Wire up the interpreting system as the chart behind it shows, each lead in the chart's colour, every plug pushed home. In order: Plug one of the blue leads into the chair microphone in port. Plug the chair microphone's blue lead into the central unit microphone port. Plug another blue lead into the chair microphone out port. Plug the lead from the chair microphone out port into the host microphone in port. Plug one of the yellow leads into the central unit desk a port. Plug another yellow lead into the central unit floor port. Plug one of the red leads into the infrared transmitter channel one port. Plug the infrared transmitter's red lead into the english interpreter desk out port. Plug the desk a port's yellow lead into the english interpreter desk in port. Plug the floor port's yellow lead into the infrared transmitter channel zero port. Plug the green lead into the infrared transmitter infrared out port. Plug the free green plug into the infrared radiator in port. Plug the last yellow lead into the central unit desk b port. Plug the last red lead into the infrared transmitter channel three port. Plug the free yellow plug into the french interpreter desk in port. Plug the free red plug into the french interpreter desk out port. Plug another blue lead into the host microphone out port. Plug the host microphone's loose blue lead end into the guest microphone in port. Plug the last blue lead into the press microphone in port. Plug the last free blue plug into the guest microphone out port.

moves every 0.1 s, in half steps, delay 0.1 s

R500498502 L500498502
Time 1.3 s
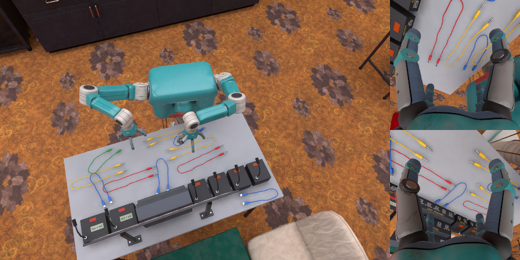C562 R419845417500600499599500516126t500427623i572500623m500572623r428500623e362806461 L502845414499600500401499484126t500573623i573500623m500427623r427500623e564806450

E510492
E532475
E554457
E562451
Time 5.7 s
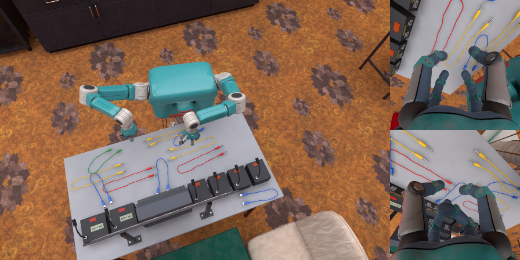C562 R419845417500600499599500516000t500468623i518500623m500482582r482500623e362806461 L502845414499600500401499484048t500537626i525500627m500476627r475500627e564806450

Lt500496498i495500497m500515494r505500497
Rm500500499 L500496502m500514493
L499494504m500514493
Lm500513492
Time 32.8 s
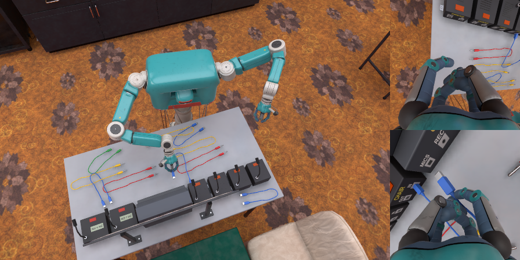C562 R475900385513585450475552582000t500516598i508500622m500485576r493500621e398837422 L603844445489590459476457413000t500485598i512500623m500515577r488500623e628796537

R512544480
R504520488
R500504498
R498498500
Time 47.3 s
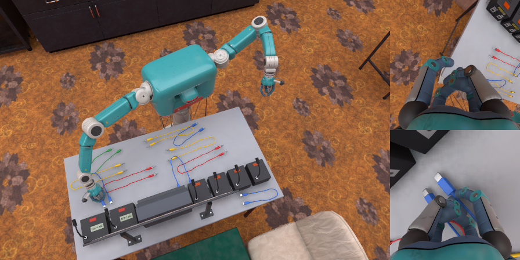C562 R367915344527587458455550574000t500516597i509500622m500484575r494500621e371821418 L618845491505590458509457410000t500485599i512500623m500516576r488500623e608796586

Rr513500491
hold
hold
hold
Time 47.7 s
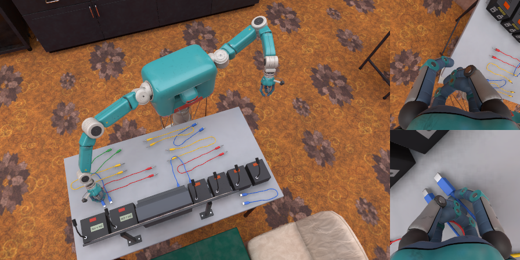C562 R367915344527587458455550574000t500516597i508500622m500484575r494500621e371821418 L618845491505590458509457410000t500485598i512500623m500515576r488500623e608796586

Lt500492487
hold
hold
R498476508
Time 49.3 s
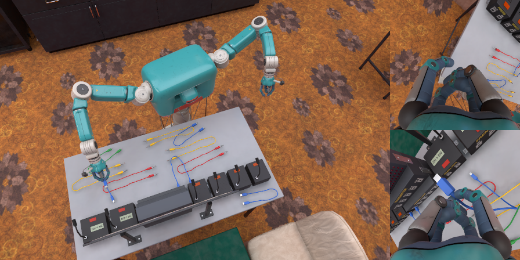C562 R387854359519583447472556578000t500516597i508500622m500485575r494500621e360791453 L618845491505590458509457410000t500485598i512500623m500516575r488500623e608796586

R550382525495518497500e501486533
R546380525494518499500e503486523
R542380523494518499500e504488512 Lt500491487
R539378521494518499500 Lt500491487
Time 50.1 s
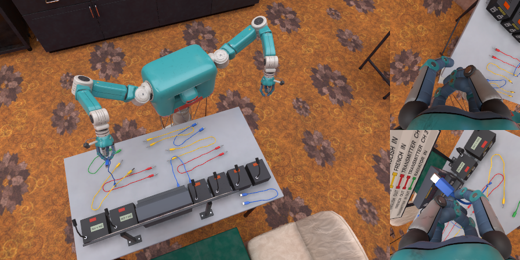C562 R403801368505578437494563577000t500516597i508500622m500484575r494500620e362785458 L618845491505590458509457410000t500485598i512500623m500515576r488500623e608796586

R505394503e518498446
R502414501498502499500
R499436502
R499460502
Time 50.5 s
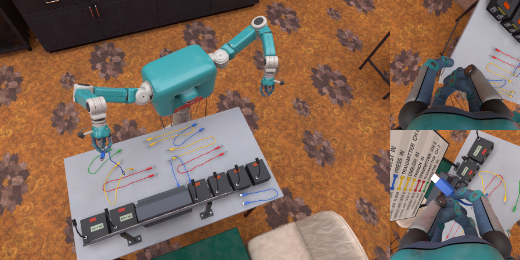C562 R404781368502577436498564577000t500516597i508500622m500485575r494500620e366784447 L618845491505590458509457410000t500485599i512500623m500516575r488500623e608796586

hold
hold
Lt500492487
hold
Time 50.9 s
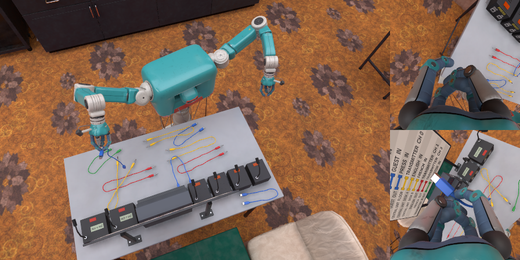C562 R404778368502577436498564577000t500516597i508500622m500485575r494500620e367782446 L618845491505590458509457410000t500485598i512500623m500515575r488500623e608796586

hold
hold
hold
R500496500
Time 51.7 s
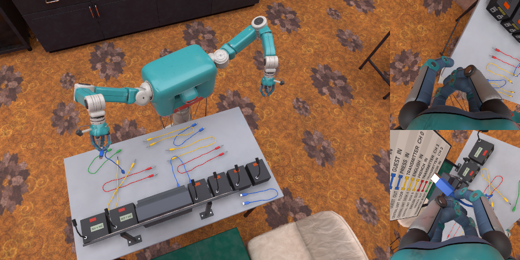C562 R404778368502577436497564577000t500516597i508500622m500485575r494500620e368782446 L618845491505590458509457410000t500485597i512500623m500516575r488500623e608796586

hold
hold
hold
hold
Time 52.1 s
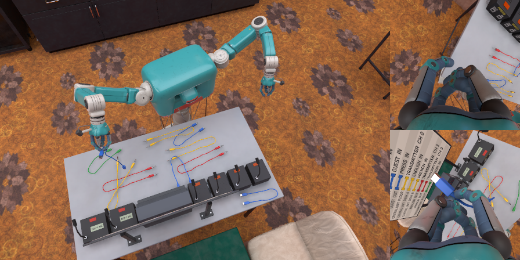C562 R404778368502577436498564577000t500516597i508500622m500485575r494500620e368782446 L618845491505590458509457410000t500485598i512500623m500516575r488500623e608796586

hold
Lt500492487
hold
hold
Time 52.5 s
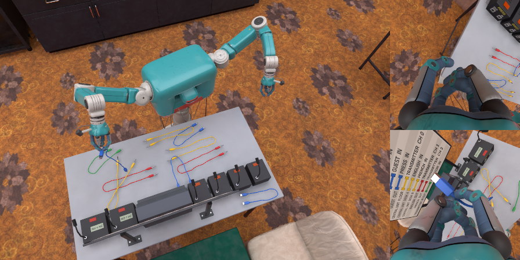C562 R404778368502577436498564577000t500516597i508500622m500484575r494500620e368782446 L618845491505590458509457410000t500485598i512500623m500516575r488500623e608796586

hold
hold
hold
hold
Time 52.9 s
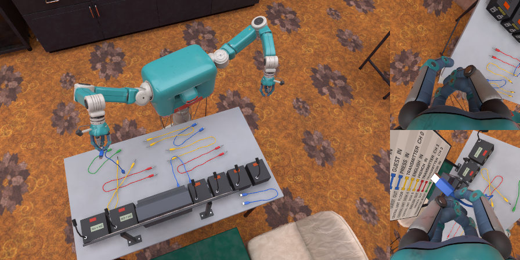C562 R404778368502577436498564577000t500516597i508500622m500485575r494500620e368782446 L618845491505590458509457410000t500485598i512500623m500516575r488500623e608796586

hold
hold
hold
hold
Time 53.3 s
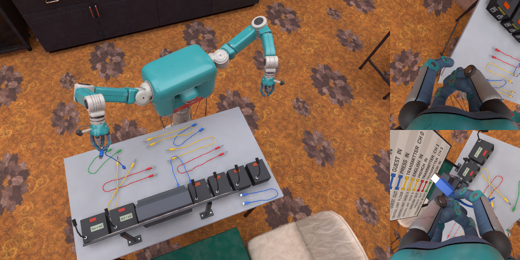C562 R404778368502577436498564577000t500516597i508500622m500485575r494500620e368782446 L618845491505590458509457410000t500485598i512500623m500516575r488500623e608796586

hold
hold
hold
hold
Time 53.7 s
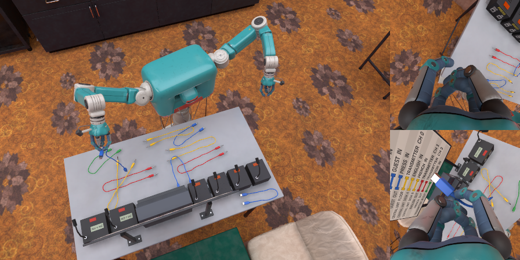C562 R404778368502577436498564577000t500516597i508500622m500484575r494500620e368782446 L618845491505590458509457410000t500485597i512500623m500516575r488500623e608796586

Lt500492487
hold
Lt500492487
hold
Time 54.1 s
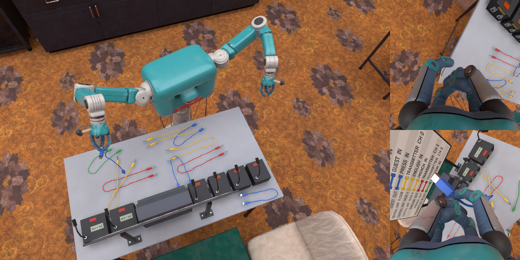C562 R404778368502577436498564577000t500516597i508500622m500485575r494500620e368782446 L618845491505590458509457410000t500485597i512500623m500516575r488500623e608796586

hold
hold
hold
hold
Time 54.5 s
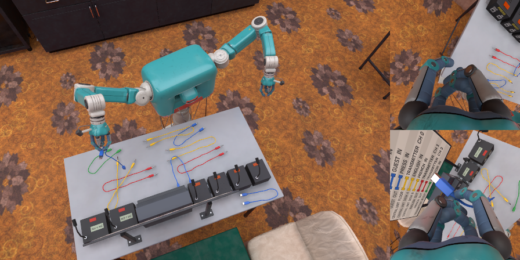C562 R404778368502577436498564577000t500516597i508500622m500485575r494500620e368782446 L618845491505590458509457410000t500485598i512500623m500516575r488500623e608796586

hold
hold
hold
hold
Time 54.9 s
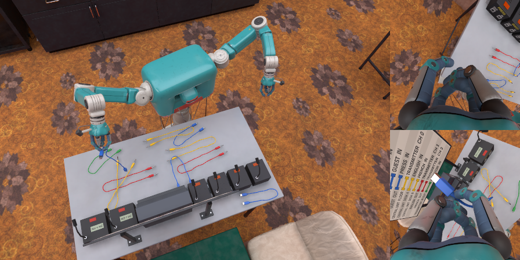C562 R404778368502577436498564577000t500516597i508500622m500484574r494500620e368782446 L618845491505590458509457410000t500485597i512500623m500516575r488500623e608796586

hold
hold
hold
Lt500492487
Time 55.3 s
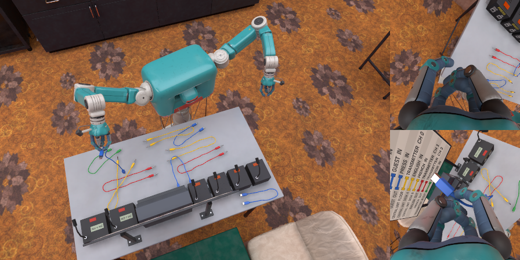C562 R404778368502577436498564577000t500516597i508500622m500485575r494500620e368782446 L618845491505590458509457410000t500485598i512500623m500516575r488500623e608796586

hold
hold
hold
hold
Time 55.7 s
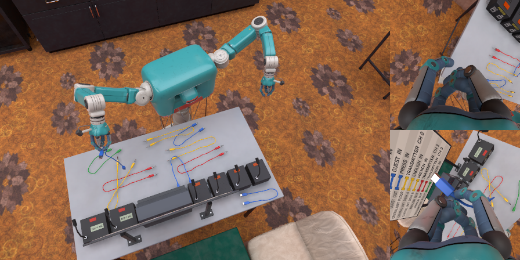C562 R404778368502577436498564577000t500516597i508500622m500485575r494500620e368782446 L618845491505590458509457410000t500485597i512500623m500516575r488500623e608796586

Lt500492487
hold
Lt500492487
hold
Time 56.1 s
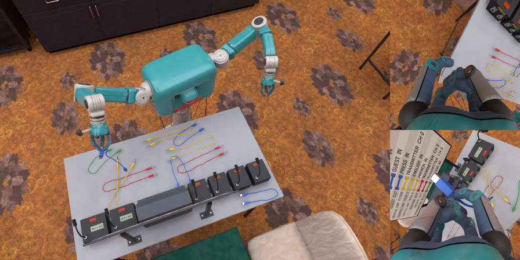C562 R404778368502577436498564577000t500516597i508500622m500484574r494500620e368782446 L618845491505590458509457410000t500485597i512500623m500516575r488500623e608796586

hold
hold
hold
Lm500501504
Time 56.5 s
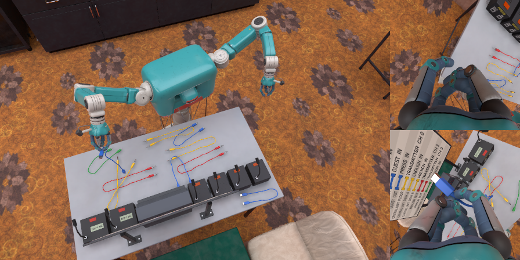C562 R404778368502577436498564577000t500516597i508500622m500485575r494500620e368782446 L618845491505590458509457410000t500485598i512500623m500516575r488500623e608796586

hold
hold
hold
hold
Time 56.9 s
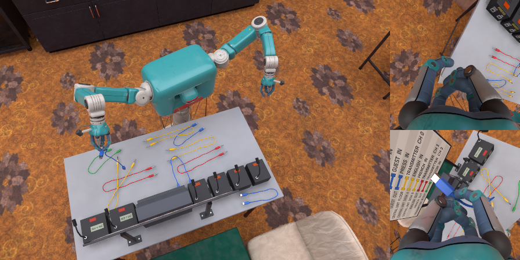C562 R404778368502577436498564577000t500516597i508500622m500485575r494500620e368782446 L618845491505590458509457410000t500485597i512500623m500516575r488500623e608796586

hold
hold
hold
hold
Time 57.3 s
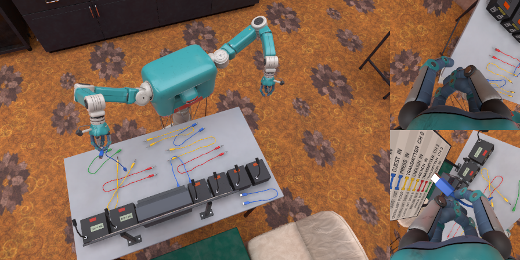C562 R404778368502577436498564577000t500516597i508500622m500484574r494500620e368782446 L618845491505590458509457410000t500485598i512500623m500516575r488500623e608796586

Lt500492487
hold
hold
hold
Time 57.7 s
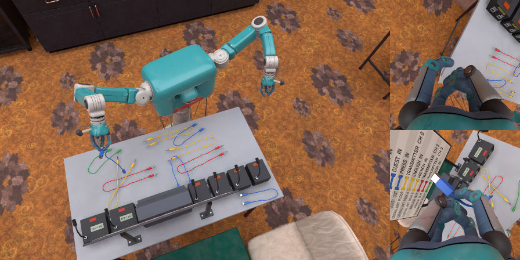C562 R404778368502577436498564577000t500516597i508500622m500485575r494500620e368782446 L618845491505590458509457410000t500485597i512500623m500515575r488500623e608796586

Lt500492487
Lt500492487
Lt500492487
hold
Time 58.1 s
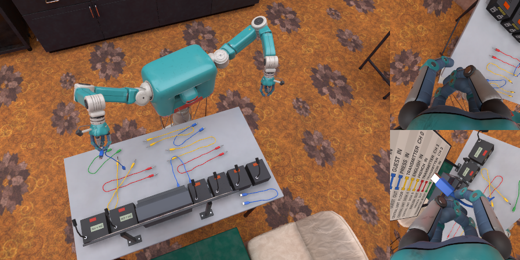C562 R404778368502577436497564577000t500516597i508500622m500485575r494500620e368782446 L618845491505590458509457410000t500484597i512500623m500515575r488500623e608796586

hold
hold
Lt500492487
hold
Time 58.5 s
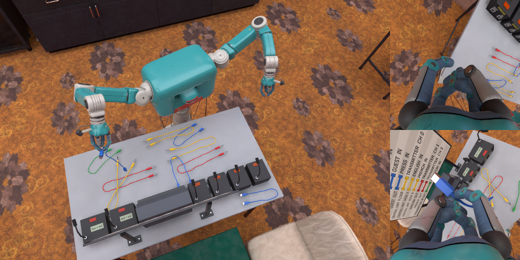C562 R404778368502577436497564577000t500516597i508500622m500484574r494500620e368782446 L618845491505590458509457410000t500485598i512500623m500516574r488500623e608796586

hold
hold
Lt500492487
Lt500492487
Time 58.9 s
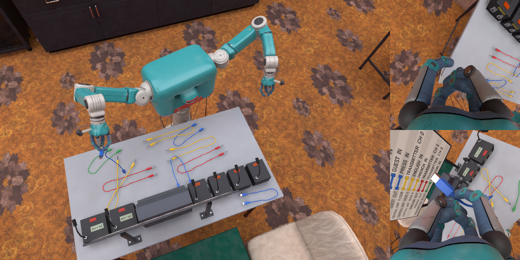C562 R404778368502577436497564577000t500516597i508500622m500485575r494500620e368782446 L618845491505590458509457410000t500484598i512500623m500515575r488500623e608796586

Lt500492487
hold
hold
hold
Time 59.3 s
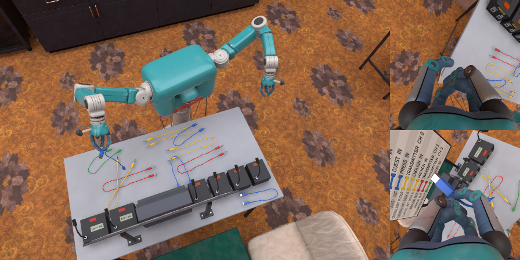C562 R404778368502577436497564577000t500516597i508500622m500485575r494500620e368782446 L618845491505590458509457410000t500484598i512500623m500515574r488500623e608796586

hold
hold
hold
hold
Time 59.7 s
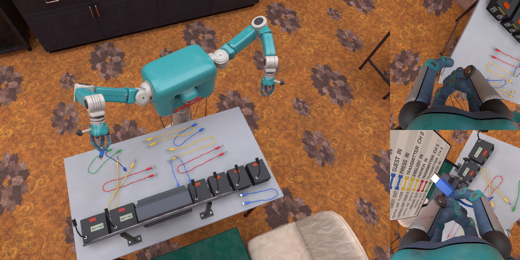C562 R404778368502577436497564577000t500516597i508500622m500484574r494500620e368782446 L618845491505590458509457410000t500484597i512500623m500515575r488500623e608796586

hold
hold
hold
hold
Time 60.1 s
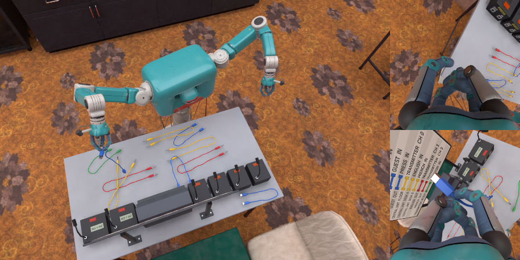C562 R404778368502577436497564577000t500516597i508500622m500485575r494500620e368782446 L618845491505590458509457410000t500484598i512500623m500515575r488500623e608796586

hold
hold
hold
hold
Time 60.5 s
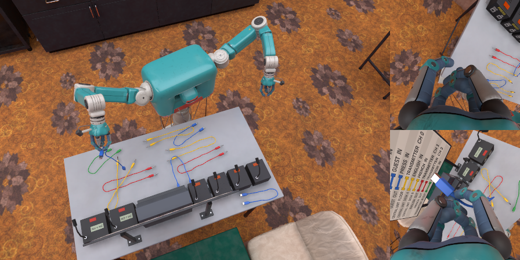C562 R404778368502577436497564577000t500516597i508500622m500485575r494500620e368782446 L618845491505590458509457410000t500484598i512500623m500516574r488500623e608796586

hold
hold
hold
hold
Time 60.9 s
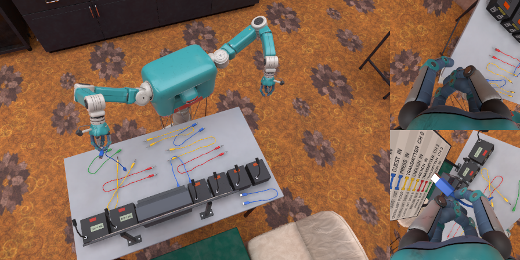C562 R404778368502577436497564577000t500516597i508500622m500484574r494500620e368782446 L618845491505590458509457410000t500484597i512500623m500515575r488500623e608796586

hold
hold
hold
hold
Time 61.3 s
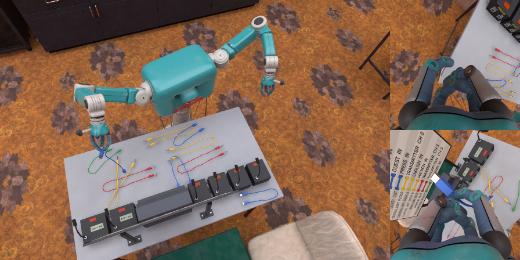C562 R404778368502577436497564577000t500516597i508500622m500485575r494500620e368782446 L618845491505590458509457410000t500484598i512500623m500515574r488500623e608796586

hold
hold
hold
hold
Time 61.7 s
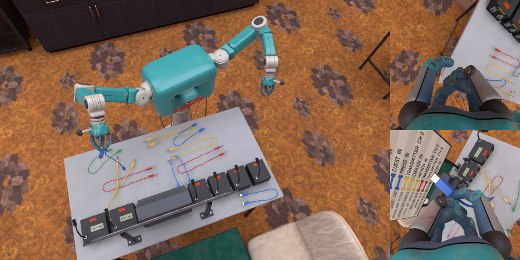C562 R404778368502577436497564577000t500516597i508500622m500485574r494500620e368782446 L618845491505590458509457410000t500484597i512500623m500515575r488500623e608796586

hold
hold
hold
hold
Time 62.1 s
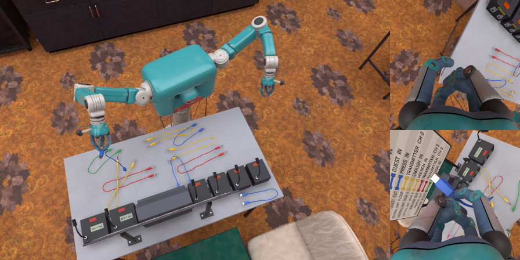C562 R404778368502577436497564577000t500516597i508500622m500484574r494500620e368782446 L618845491505590458509457410000t500484598i512500623m500515574r488500623e608796586

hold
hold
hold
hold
